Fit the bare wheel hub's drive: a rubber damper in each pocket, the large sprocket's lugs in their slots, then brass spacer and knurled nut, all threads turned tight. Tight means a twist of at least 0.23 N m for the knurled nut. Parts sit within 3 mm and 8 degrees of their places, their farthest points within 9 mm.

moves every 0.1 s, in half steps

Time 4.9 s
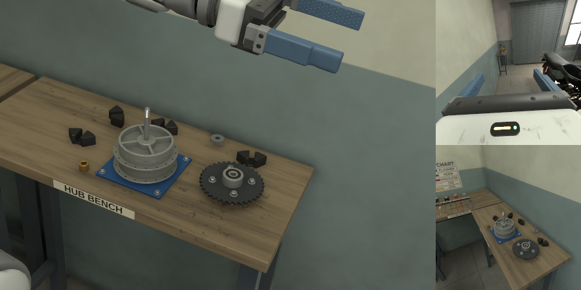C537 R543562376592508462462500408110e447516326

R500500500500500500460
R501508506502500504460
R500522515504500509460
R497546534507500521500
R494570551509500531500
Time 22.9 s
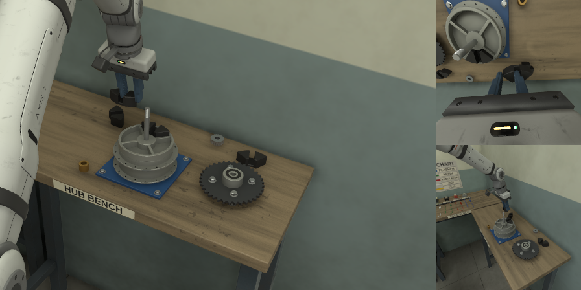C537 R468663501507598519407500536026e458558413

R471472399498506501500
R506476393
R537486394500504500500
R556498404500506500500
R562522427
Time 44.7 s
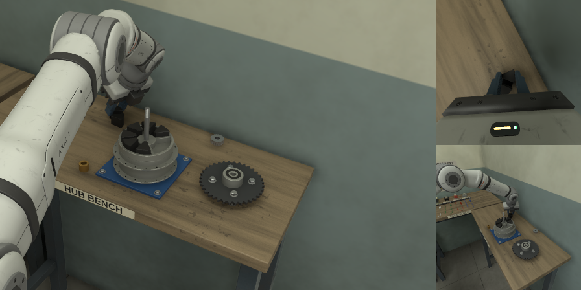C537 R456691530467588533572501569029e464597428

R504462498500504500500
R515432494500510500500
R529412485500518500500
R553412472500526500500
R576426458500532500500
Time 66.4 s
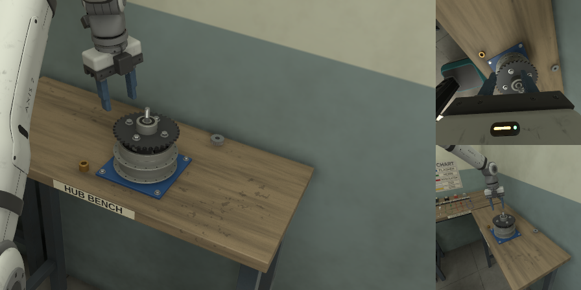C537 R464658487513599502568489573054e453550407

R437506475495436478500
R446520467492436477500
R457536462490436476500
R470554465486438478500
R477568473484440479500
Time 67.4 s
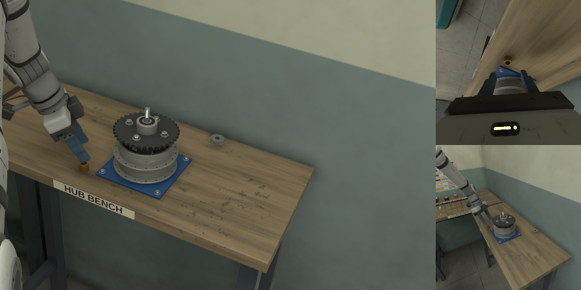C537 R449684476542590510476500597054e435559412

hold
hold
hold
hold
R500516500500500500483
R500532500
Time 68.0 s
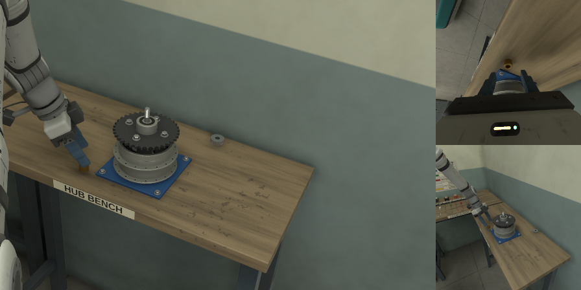C537 R449687476542590510475500597054e435560413

R500534500
R500526500
R499520498
R499516498
R500508500
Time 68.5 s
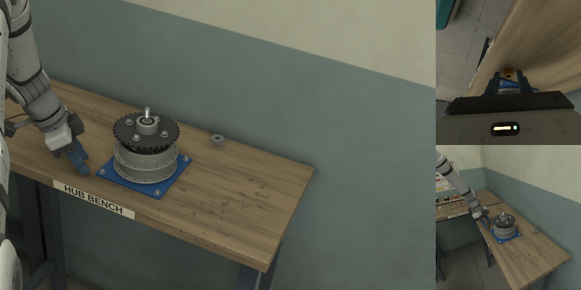C537 R449694476542590510475500597037e434565416

R500502500
hold
hold
R500500500500500500494
hold
R500498500500500500494
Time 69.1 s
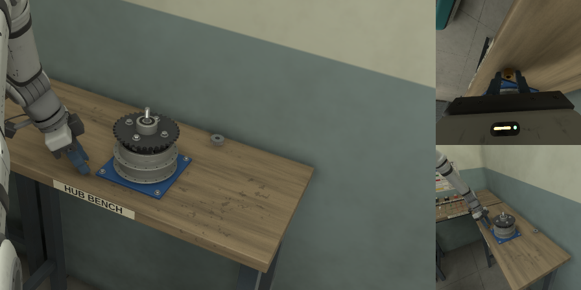C537 R449694476542590510475500597030e434565416

R500498500500500500494
hold
R500500500500500500494
hold
R500500500500500500494
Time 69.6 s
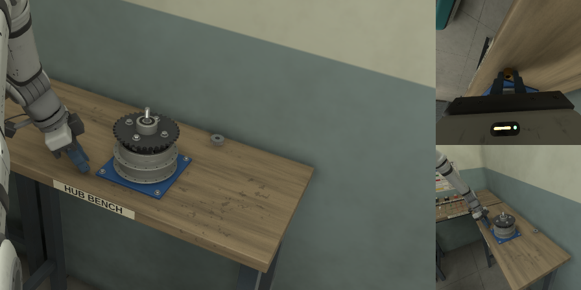C537 R449694476542590510475500597021e434565416

hold
R500500500500500500494
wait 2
R500484500500498500500
R500462500500496500500
R502430499500488500500
R505404502500480500500
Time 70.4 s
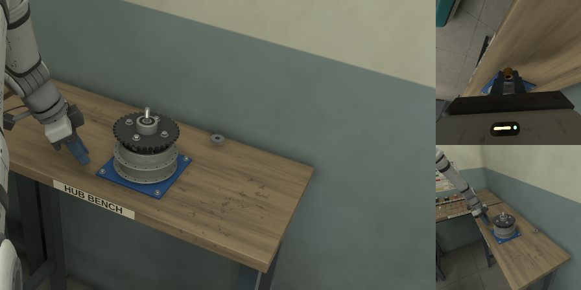C537 R449686476541590512471500596020e435559412

R512388503500470500500
R522386506500462500500
R539394509500458500500
R556406513500456500500
R579426516500456500500
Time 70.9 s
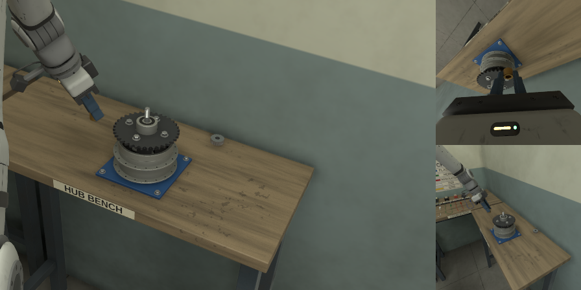C537 R455660478535590524444499583020e443540396

R595446517500460500500
R601466517499466498500
R594480516499474498500
R564500511499484498500
R531516506500492500500
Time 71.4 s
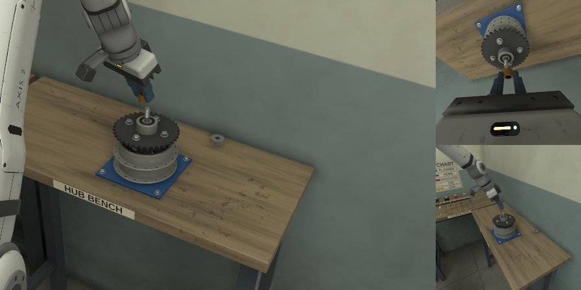C537 R480650482525591534421499561020e457536392

R508516503
hold
hold
hold
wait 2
R500502500
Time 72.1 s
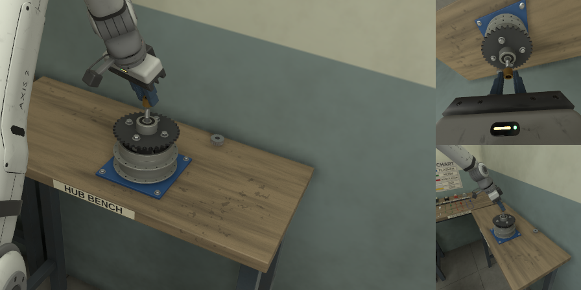C537 R481652483525591534420499560020e457537393

R499506498
R499510498502500499500
R500510500
R500510500
R500510500
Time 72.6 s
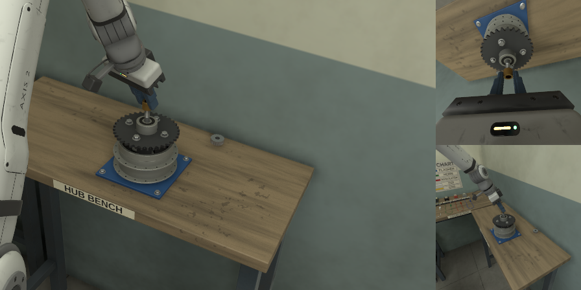C537 R481654483525590535420499560020e457538394

R500510500
R500508500
R500508500
R500510500
R500510500
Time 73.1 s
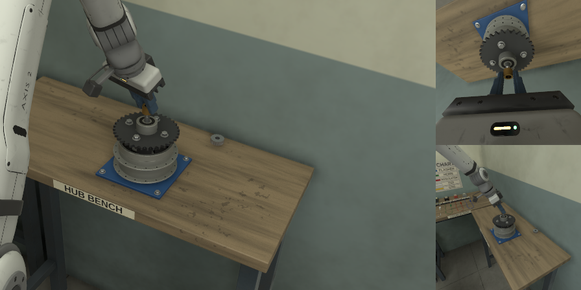C537 R481657483525590535420499560020e458540395

R499510498
R499510498
R500510500
R500510500
R500510500
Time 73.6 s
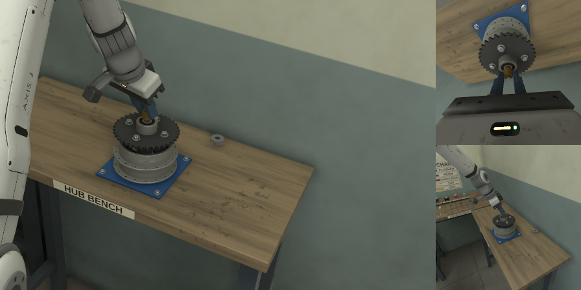C537 R481660483525590535420499560020e458541397

R500510500
R500510500
R500508500
hold
hold
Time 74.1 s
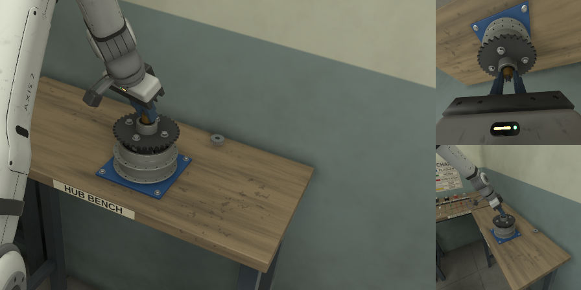C537 R481662483525590535420499560020e458542398

R501502497498500501528
R502500499
R500500500500500500500
hold
hold
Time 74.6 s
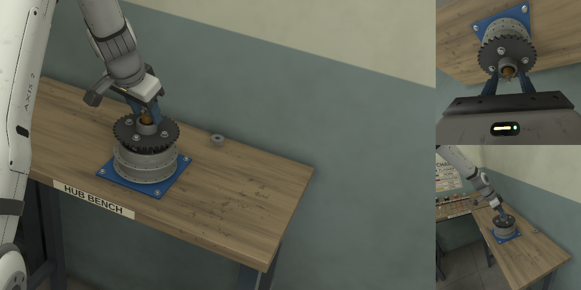C537 R481662483525590535420499560048e458542398

hold
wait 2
R500490500
R502478499
R506468504
R518466512500498500500
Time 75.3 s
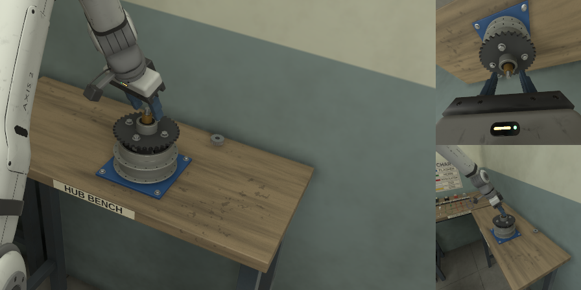C537 R482658483525590535420499560048e458540396

R547478532500494500500
R573494553501492497500
R592508567501490497500
R597516571502486499500
R596522569502484499500
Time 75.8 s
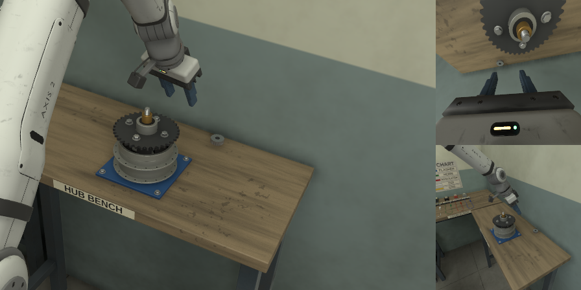C537 R500657497523590537415499553048e468548403

R593532568504484498500
R581556561504484498500
R567580549504484498500
R546596535504486498500
R526600519502490499500
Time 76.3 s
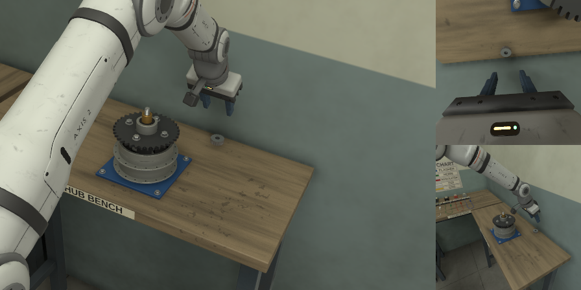C537 R519671511518589542409499542048e481570414

R508580508502494499500
R501552502
R500522500
hold
hold
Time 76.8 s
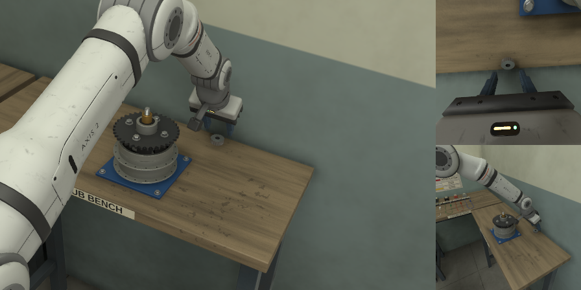C537 R521686513517589543408499538048e484578417

hold
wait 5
R498514501
R498530501
R500534500
R500526500
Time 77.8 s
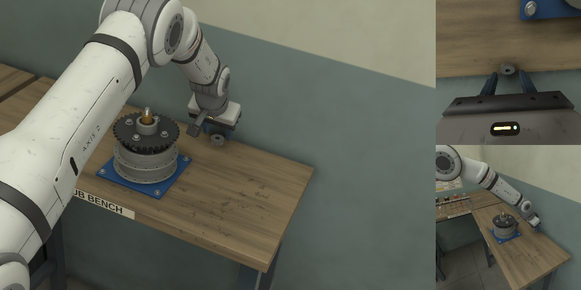C537 R521691513517589543408499538048e484582419

R499518498
R500514500
hold
hold
hold
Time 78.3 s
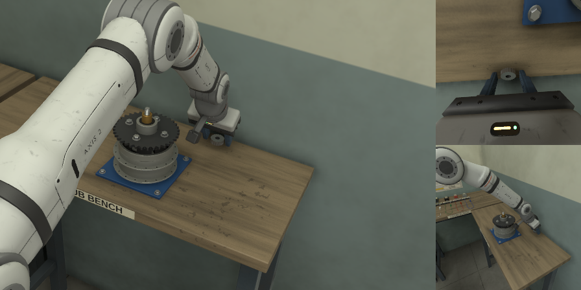C537 R521694513517589543408499538048e484584419

R499500498500500500494
hold
R500500500500500500494
R500498500500500500494
R500500500500500500494
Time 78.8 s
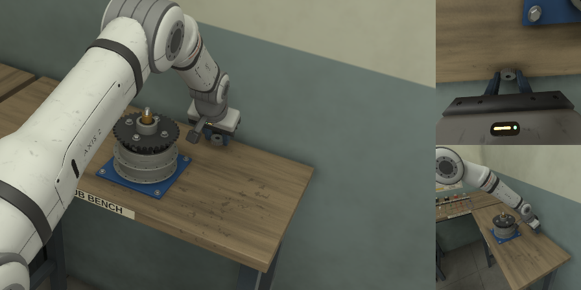C537 R521694513517589543408499538036e484584419

R500500500500500500494
R500500500500500500494
hold
R500500500500500500494
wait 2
R500484500499498498500
R499462498499496498500
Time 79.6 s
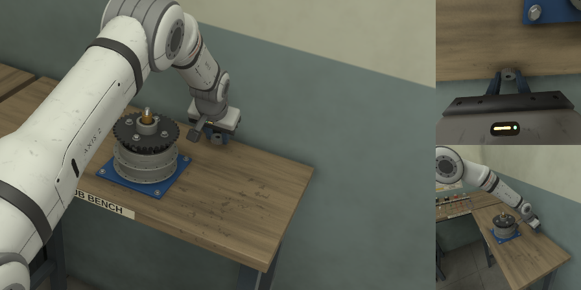C537 R521692513517589543407499538032e484583419

R495428498500492500500
R490402493501484502500
R484388488500476500500
R472388482500470500500
R455396472500466500500
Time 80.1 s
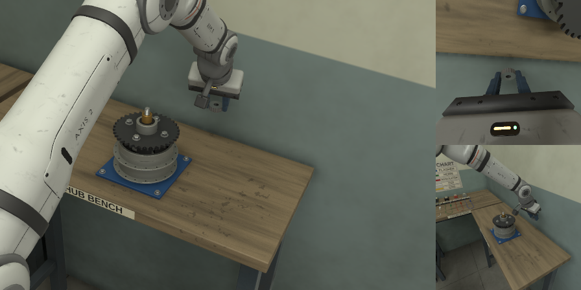C537 R516666510508588546402499519032e482566411

R441410460498464501500
R426432445498462501500
R414450437499462503500
R407464432501464502500
R404472431500466500500
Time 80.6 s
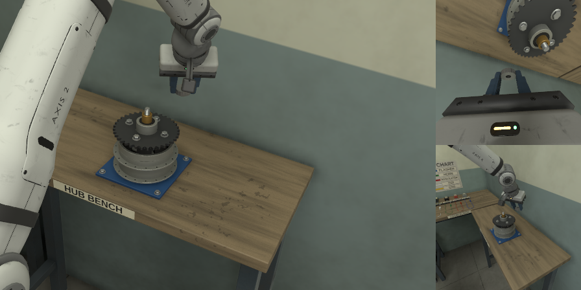C537 R495651494492588546401499486032e475546398

R407482432498472501500
R416494438498480501500
R445510459498488501500
R473520479500494500500
R493518494
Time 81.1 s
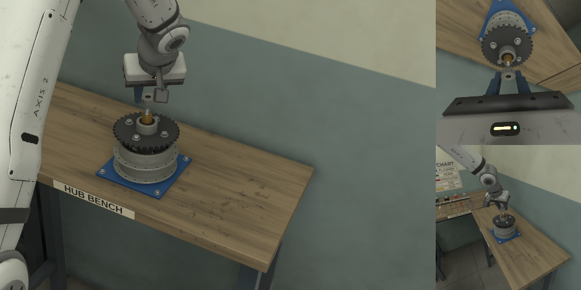C537 R481652483486589544404499473032e468537390

hold
hold
hold
R500500500
R500504500
R499506498
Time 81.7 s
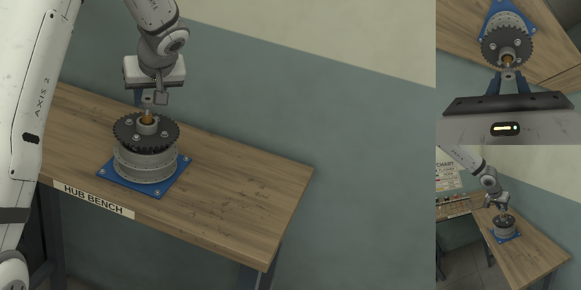C537 R481652483486589544404499473032e468538391

R499508498
R500508500
R500508500
R500508500
R500508500
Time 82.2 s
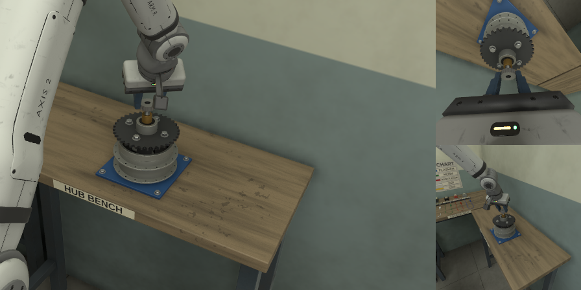C537 R481655483486589544404499473032e468539392

R500508500
R500508500
R499508498
hold
hold
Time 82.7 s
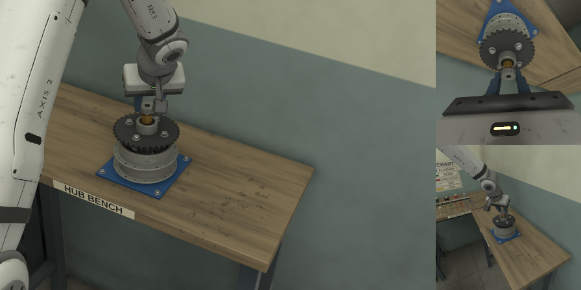C537 R481656483486588545404499473032e469539393

R499502498498498501510
R499500498
hold
R500498500
hold
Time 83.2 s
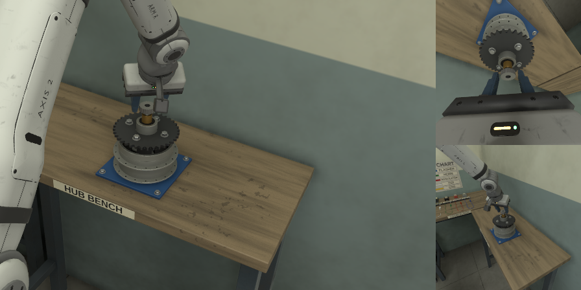C537 R480656483485589544404498472042e469540393

hold
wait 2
R499500498499486498500
R499500498496468495500
R500502500490446493500
R497502499488430492500
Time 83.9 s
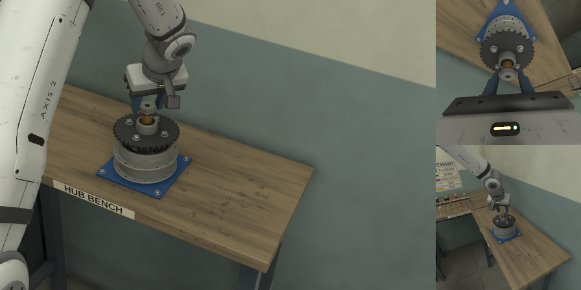C537 R480656483479591537413499451042e470542395

R499500498487422490500
R499500498489418490500
R499500498490416487500
R499502498494416485500
R499502498497416484500
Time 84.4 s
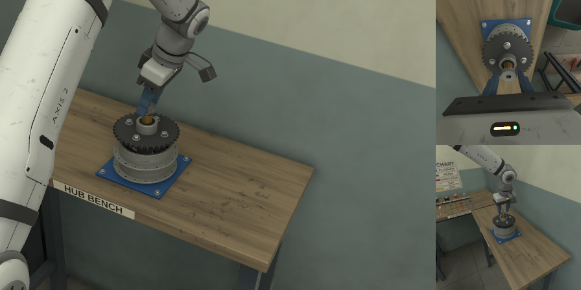C537 R480657483471595511463499407042e472550403

R501500497499416483500
R501500497501416482500
R501500497504414483500
R501502497506414484500
R500502500509414485500
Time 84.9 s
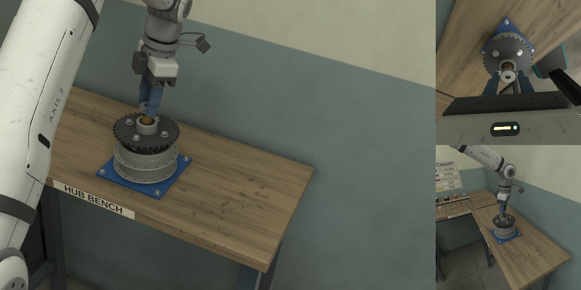C537 R480657482487599493547500412042e468553407

R501500502511414486500
R500500500512418488500
R500500500509432492500
R500500500508452494500
R500500500505476498500
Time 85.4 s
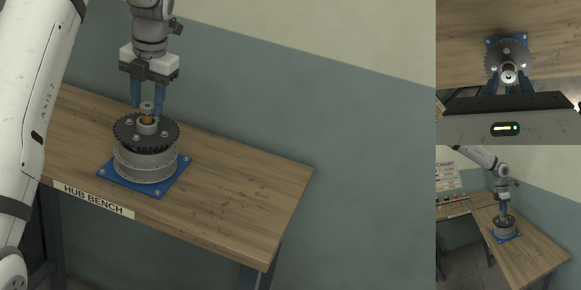C537 R480657482499600498590500456042e465550405

R500498500502492499500
R500498500
hold
R500500500500504500485
R500498500501514502500
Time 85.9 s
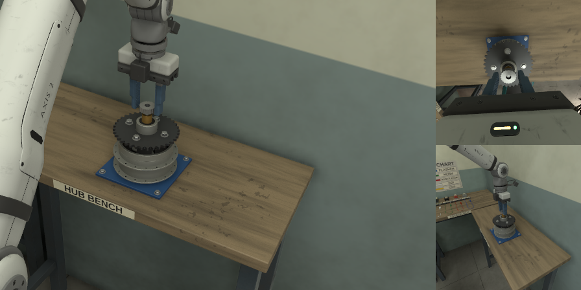C537 R480657482500600499592500461042e464550405

R500500500501530502500
R500500500500564500500
R499500498500596500500
R499500498500610500500
R499500498500612500494
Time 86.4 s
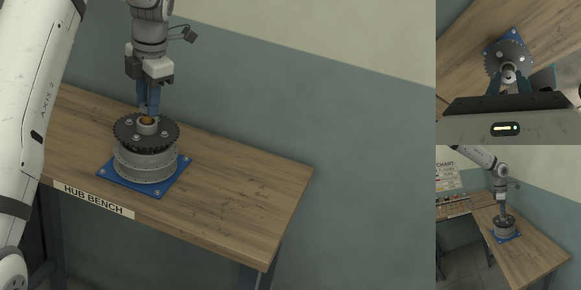C537 R480657482499600500559500419033e465549405

R499500498500612500500
R499500498498614501500
R499500498498614501500
R499500498500612500500
R499500498500612500500
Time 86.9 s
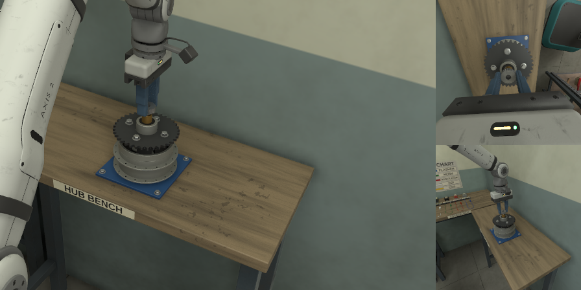C537 R480657482499600500452500412033e465549405

R499500498498614501500
R499500498500614500500
R499500498500612500500
R499500498498612501500
R499500498500614500500
